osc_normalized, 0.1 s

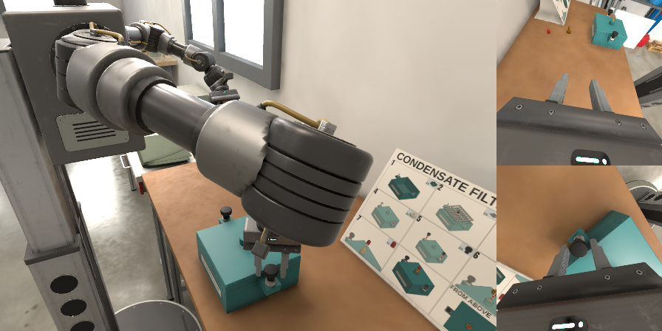R 321 -393 935, 0 0 -100, -87 50 0, 40. L 487 240 1035, -2 -85 -53, -100 1 1, 40. Base. Camera 81 -813 1454, 36 80 -48, 91 -41 0

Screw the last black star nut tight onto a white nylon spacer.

[0.003, 0.002, 0.003, 0.002, -0.002, 0.306, 0.27, 0.000, 0.000, 0.000, 0.000, 0.000, 0.000, 0.27, 0.000, 0.000, 0.000]
